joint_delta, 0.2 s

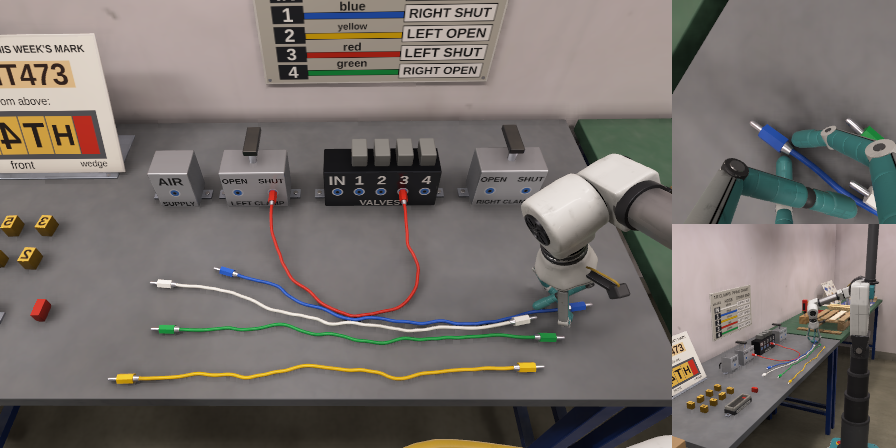R joints 25 82 -47 91 -123 72 105, 387 -632 865, 1 -40 -92, -1 92 -40, 43, tips 0 53 154, 13 7 199, -13 8 199. Torso joints 468. Base. Camera 40 -193 1594, 62 -7 -78, -13 -99 -2

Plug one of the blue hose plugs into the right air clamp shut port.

R499498499493499495496501t500500500i501501500m498500500 B500500500
